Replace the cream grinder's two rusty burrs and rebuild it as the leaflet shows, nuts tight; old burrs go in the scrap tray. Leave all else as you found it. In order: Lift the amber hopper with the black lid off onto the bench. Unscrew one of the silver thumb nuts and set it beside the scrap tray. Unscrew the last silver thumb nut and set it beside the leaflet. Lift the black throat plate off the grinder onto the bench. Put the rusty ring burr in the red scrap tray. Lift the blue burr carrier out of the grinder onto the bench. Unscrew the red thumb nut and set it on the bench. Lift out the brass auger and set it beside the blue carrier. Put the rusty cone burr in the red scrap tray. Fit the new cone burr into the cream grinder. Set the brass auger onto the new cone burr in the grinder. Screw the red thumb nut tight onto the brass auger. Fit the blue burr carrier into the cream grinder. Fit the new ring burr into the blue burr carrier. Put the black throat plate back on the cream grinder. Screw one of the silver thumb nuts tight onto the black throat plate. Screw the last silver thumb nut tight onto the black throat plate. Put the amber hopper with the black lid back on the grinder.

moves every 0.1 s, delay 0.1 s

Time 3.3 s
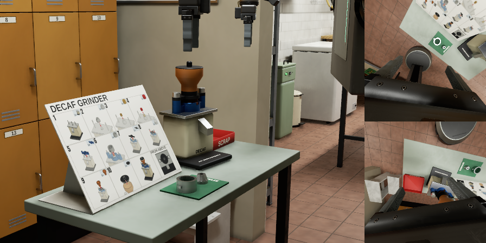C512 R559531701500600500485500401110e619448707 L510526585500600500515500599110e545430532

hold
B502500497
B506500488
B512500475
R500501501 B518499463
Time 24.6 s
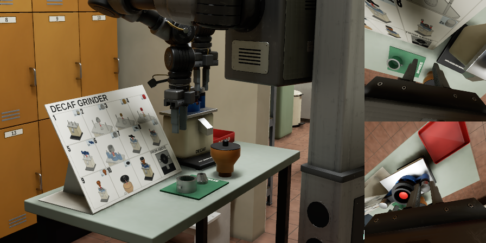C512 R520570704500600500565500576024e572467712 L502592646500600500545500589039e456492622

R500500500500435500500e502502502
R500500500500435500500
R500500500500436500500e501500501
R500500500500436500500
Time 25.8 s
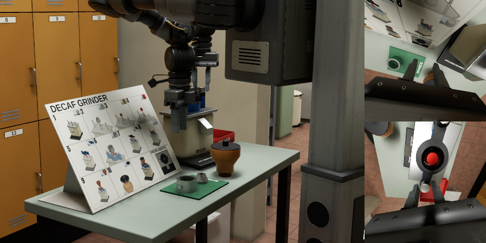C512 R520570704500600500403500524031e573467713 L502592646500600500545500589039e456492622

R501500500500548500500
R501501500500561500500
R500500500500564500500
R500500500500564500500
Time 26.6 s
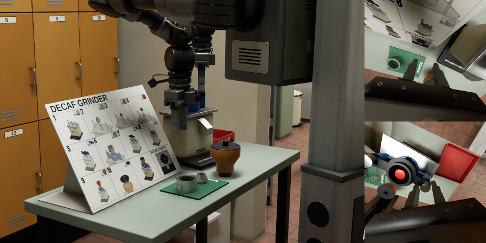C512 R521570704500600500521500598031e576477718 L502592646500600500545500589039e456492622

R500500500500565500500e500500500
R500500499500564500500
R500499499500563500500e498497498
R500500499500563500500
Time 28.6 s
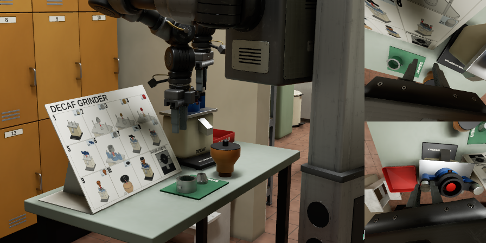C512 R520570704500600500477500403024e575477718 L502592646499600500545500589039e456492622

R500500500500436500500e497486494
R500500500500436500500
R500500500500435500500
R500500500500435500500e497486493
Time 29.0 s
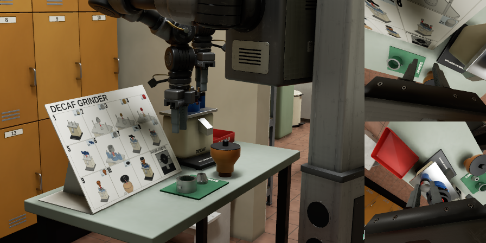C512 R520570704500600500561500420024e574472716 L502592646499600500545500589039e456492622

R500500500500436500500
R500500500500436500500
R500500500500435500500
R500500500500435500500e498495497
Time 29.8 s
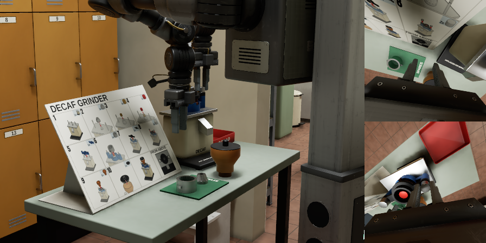C512 R521570704500600500563500577024e573466712 L502592646499600500545500589039e456492622

R500500500500436500500e501502501
R500500500500435500500
R500500500500436500500e501503502
R500500500500435500500
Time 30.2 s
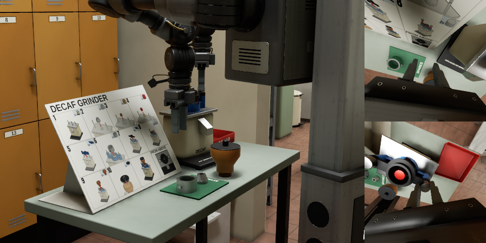C512 R521570704501600500480500598024e573466712 L502592646499600500545500589039e456492622

R500500500500435500500e501501501
R500500500500435500500e501500501
R500500500500440500510e501502502
R500500500500461500507
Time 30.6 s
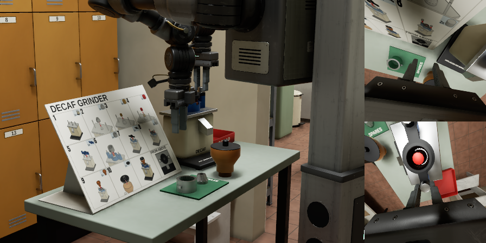C512 R521570704500600500411500546024e573467712 L502592646500600500545500589039e456492622

R500500500500483500500
hold
hold
hold
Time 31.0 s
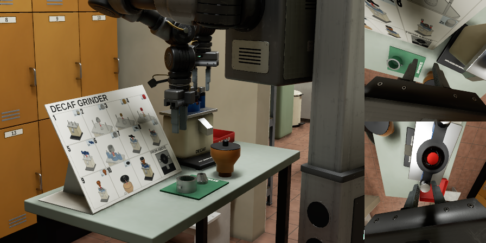C512 R520570704500600500403500523031e573467712 L502592646500600500545500589039e456492622

R500500499500525500500
R500500499500550500500
R500500500499563500500
R500500501500564500500
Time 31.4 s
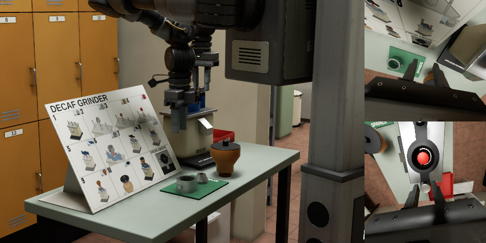C512 R520570704500600500428500569031e574470715 L502592646500600500545500589039e456492622

R501500500500565500500
R500500499500564500500
R500500500500565500500e503511505
R500500500500565500500
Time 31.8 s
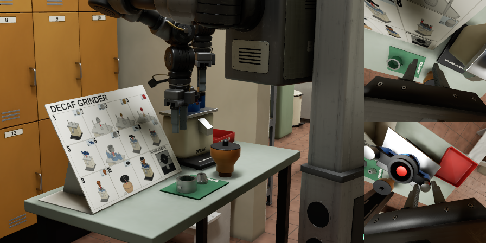C512 R520570704500600499509501600031e575476717 L502592646499600500545500589039e456492622

R500500500500565500500
R500500500500565500500e500503501
R500500500500564499500
R500499499500563500500e499498499
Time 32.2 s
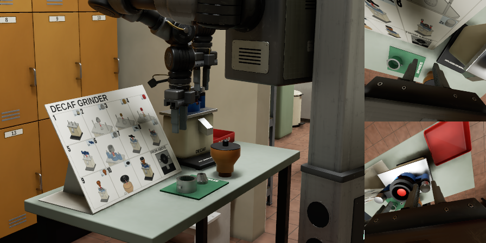C512 R520570704500600500577501563031e576478718 L502592646499600500545500589039e456492622

R500500499500564500500e501499500
R500500500500564500500e500497499
R501500500500564499500e499499499
R500499500500564500500e500500500
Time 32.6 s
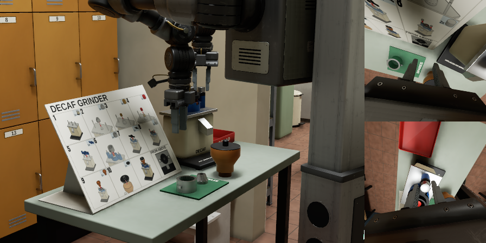C512 R520570704500600500595500469031e576478718 L502592646499600500545500589039e456492622

R500500500500565500500e500500500
R500500500500565500500
R500500500500564500500e499499499
R500500500500565500500
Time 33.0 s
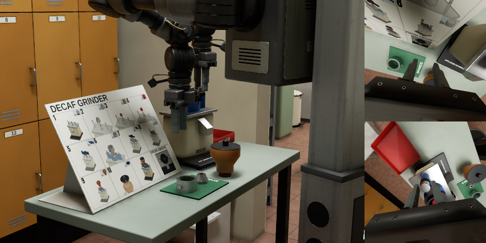C512 R520570704500600500535500406031e576478718 L502592646499600500545500589039e456492622

R500499500500564500500e500496499
R500500499499560500487e499498499
R500500500500540500500
hold
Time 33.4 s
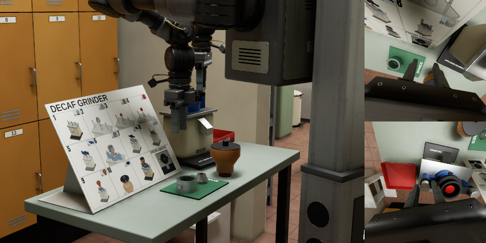C512 R520570704500600500460500408024e575478718 L502592646499600500545500589039e456492622

R501500500500503500500
R500500500500496500500
R500500500500475500500
R500500500500453500490
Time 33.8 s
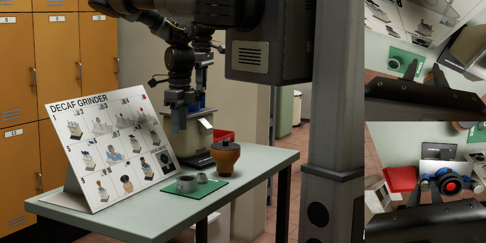C512 R520570704500600500469500405024e575478718 L502592646500600500545500589039e456492622

R500500500500440500500e498487495
R500500500500437500500
R500500500500436500500
R500500500500436500500e498486494
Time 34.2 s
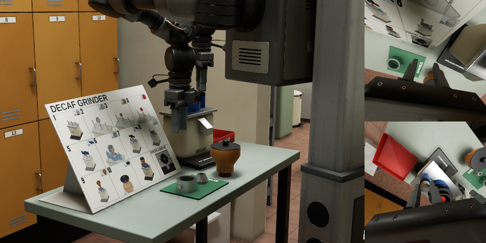C512 R520570704500600500551500414024e575473716 L502592646499600500545500589039e456492622

R500500500500436500500
R500500500500436500500
R500500500500437500500e496486492
R500500500500437500500e498491495
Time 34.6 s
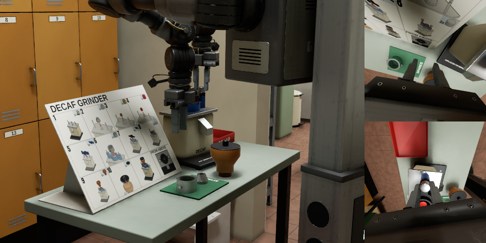C512 R520570704500600500599500485024e573467713 L502592646499600500545500589039e456492622

R500500500500436500500
R500500500500436500500e501501501
R500500500500436500500
R500500500500437500500e500502501
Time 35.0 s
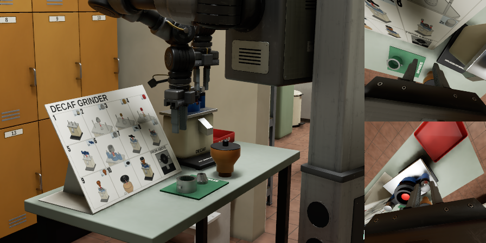C512 R521570704500600499574500567024e573466712 L502592646499600500545500589039e456492622

R500500500500437500500
R500499500500437500500e501501501
R500500500500436500500
R500499500500436500500e501501501
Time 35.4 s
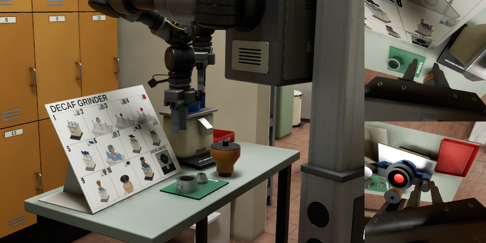C512 R521570704501600500495500600024e573466712 L502592646500600500545500589039e456492622

R500499500500437501500
R500499500500436500500e500502501
R500499500500436500500e500502501
R500499499500436500500e500502501
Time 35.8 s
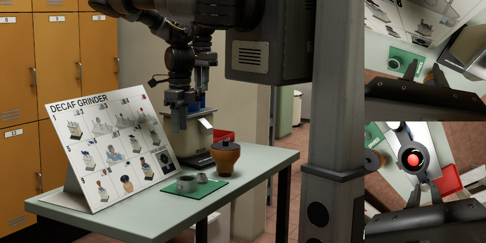C512 R521570704501600500420500560024e573466712 L502592646500600500545500589039e456492622

R500499499500436500500
R500500500500440500500
R500498500500461500500
R500496500500484500500
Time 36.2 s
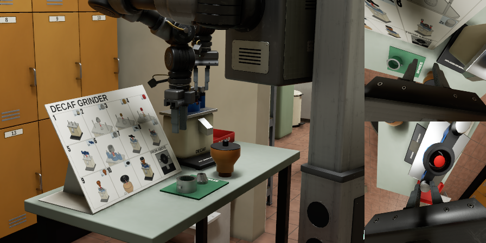C512 R520569704500600500401500488024e572464711 L502592646500600500545500589039e456492622

hold
hold
hold
R500492499 L500491502
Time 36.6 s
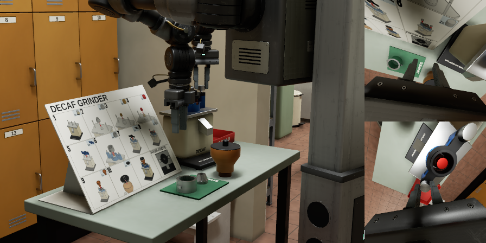C512 R520569704500600500401500485024e572463711 L502592646499600500545500589039e456492622

R501484500 L499481505
R502481506500504500500 L499466510
R505487514500510500500 L499456514
R509502527500520500500 L499452519
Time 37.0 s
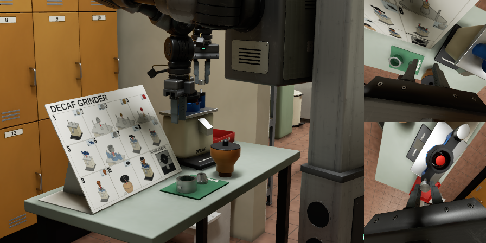C512 R521563706500600500400500491024e575460711 L502580650500600501545500589039e456483621

R514518539500529500500 L498454524
R519530542500533500500e521534527 L497461533
R523535540500535500500e524539528 L497470541
R528538534500535500500e527543527 L496487547
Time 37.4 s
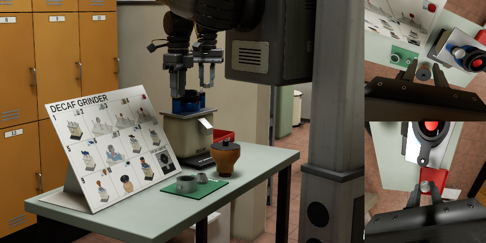C512 R528572721501600500406501534024e582471720 L501564662500600500545500589039e461471622

R530540529500534500500e527541523 L496501548
R532542524501533500500 L497507540
R533543519501532500500 L497504528
R534543514501530500500 L498502514
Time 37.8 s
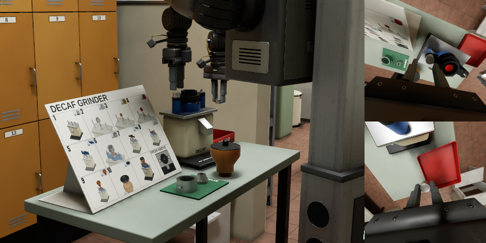C512 R541589732501600500431501573024e593487728 L500565678500600500545500589039e469473629

R535543509500528500500
R535544506500527500500
R534546504500525500500
R530547502500521501500
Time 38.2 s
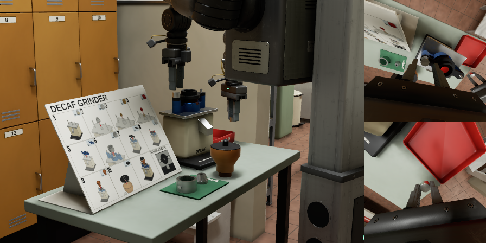C512 R555607735501600499463501593024e603501731 L499565679499600500545500589039e470473630

R525545500501516500500
R516537499501511500500
R508528499e506526498
R503520499500502500500
